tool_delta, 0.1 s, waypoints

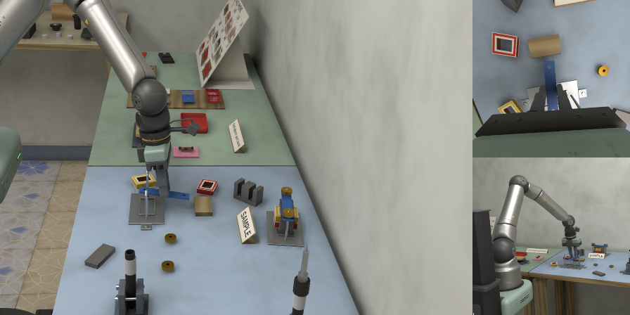R -125 692 1163, 15 99 -4, 3 -5 -100, 21. Base. Camera 746, 3 46 89, 100 -6 0

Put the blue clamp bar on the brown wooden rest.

R518504502506504466479 B500500500
